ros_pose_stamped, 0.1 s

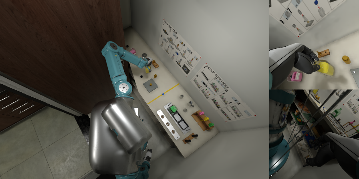R 172 -161 796, 2 3 -100, 55 84 3, 44, tips 15 18 124, 24 76 125, 6 76 125. L 240 616 999, 2 3 -100, -58 -82 -4, 11, tips 15 -32 124, 24 -58 125, 6 -59 125. Base. Camera 95 -45 2169, 0 34 -94, 100 -6 -2
right_pose: {position: {x: 0.1721, y: -0.1612, z: 0.7960}, orientation: {x: 0.285, y: 0.958, z: 0.016, w: 0.005}}
right_gripper: {position: 0.0438}
right_thumb: {thumb_x: 0.0151, thumb_y: 0.0175, thumb_z: 0.1244}
right_index: {index_x: 0.0237, index_y: 0.0764, index_z: 0.1254}
right_middle: {middle_x: 0.0061, middle_y: 0.0763, middle_z: 0.1254}
left_pose: {position: {x: 0.2402, y: 0.6157, z: 0.9991}, orientation: {x: -0.953, y: 0.302, z: -0.005, w: 0.019}}
left_gripper: {position: 0.0114}
left_thumb: {thumb_x: 0.0149, thumb_y: -0.0321, thumb_z: 0.1241}
left_index: {index_x: 0.0239, index_y: -0.0581, index_z: 0.1254}
left_middle: {middle_x: 0.0057, middle_y: -0.0589, middle_z: 0.1251}
base: {forward: 0.0000, left: 0.0000, turn_left: 0.000}

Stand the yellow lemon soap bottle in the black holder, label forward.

right_pose: {position: {x: 0.1720, y: -0.1613, z: 0.7959}, orientation: {x: 0.285, y: 0.958, z: 0.016, w: 0.005}}
right_gripper: {position: 0.0442}
right_thumb: {thumb_x: 0.0153, thumb_y: 0.0172, thumb_z: 0.1245}
right_index: {index_x: 0.0238, index_y: 0.0761, index_z: 0.1255}
right_middle: {middle_x: 0.0060, middle_y: 0.0764, middle_z: 0.1254}
left_pose: {position: {x: 0.2403, y: 0.5920, z: 1.0271}, orientation: {x: -0.927, y: 0.374, z: -0.004, w: 0.014}}
left_gripper: {position: 0.0000}
left_thumb: {thumb_x: 0.0169, thumb_y: -0.0487, thumb_z: 0.1191}
left_index: {index_x: 0.0220, index_y: -0.0493, index_z: 0.1226}
left_middle: {middle_x: 0.0056, middle_y: -0.0510, middle_z: 0.1217}
